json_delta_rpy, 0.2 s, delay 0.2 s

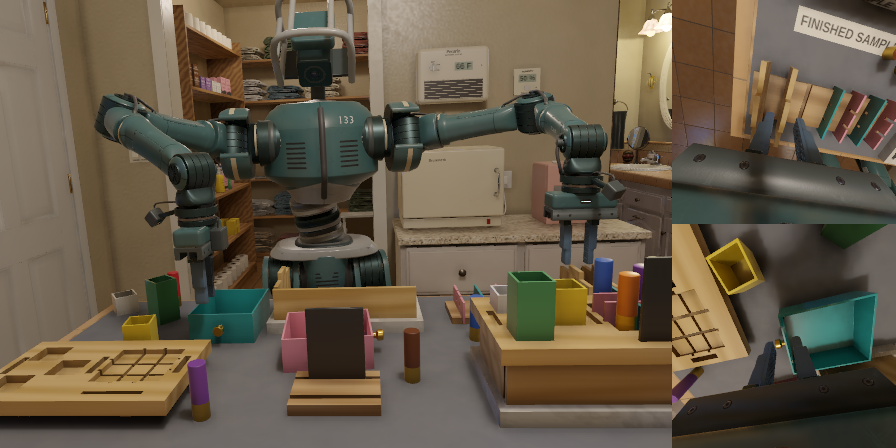R 514 -231 101, 0 1 -100, -99 15 0, 24. L 495 441 118, 0 0 -100, -14 -99 0, 28. Base. Camera 1341 -57 365, -98 7 -18, 8 100 -4

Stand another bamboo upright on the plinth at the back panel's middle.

{"right": {"position": {"x": 0.0, "y": 0.0, "z": -0.9}}, "left": {"position": {"x": 0.6, "y": 0.1, "z": -13.7}}}
